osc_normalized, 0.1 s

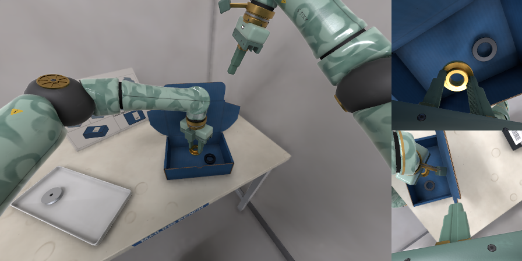R 616 -118 361, 14 25 -96, 98 7 16, 0. L 521 -1 93, -1 2 -100, -59 -81 -1, 34. Base. Head 0 42. Camera 177 -2 495, 74 0 -67, 0 -100 0

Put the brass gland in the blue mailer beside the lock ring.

[0.000, 0.000, 0.000, 0.000, 0.000, 0.000, 1.00, -0.002, 0.000, -0.119, 0.000, 0.000, 0.000, 0.99, 0.000, 0.000, 0.000, 0.000, 0.000]
